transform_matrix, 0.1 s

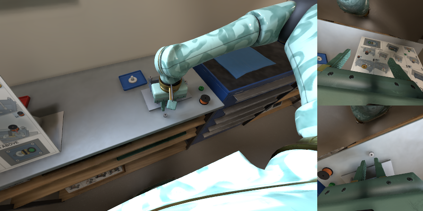R 406 -154 883, 0 1 -100, 14 99 1, 25. L 402 337 1105, 0 -1 -100, 1 100 -1, 110. Base. Head -21 55. Camera 169 -26 1278, 53 -20 -82, -36 -93 0
right matrix: -0.991 0.137 0.000 0.406 0.137 0.991 0.005 -0.154 0.001 0.005 -1.000 0.883; gripper: 0.025
left matrix: -1.000 0.009 0.000 0.402 0.009 1.000 -0.008 0.337 0.000 -0.008 -1.000 1.105; gripper: 0.110
base: 0.000 0.000 0.000
head: -0.367 0.963

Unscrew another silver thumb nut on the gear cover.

right matrix: -0.840 0.543 0.002 0.426 0.543 0.840 0.005 -0.187 0.001 0.005 -1.000 0.933
left matrix: -1.000 0.009 0.000 0.402 0.009 1.000 -0.008 0.337 -0.001 -0.008 -1.000 1.106
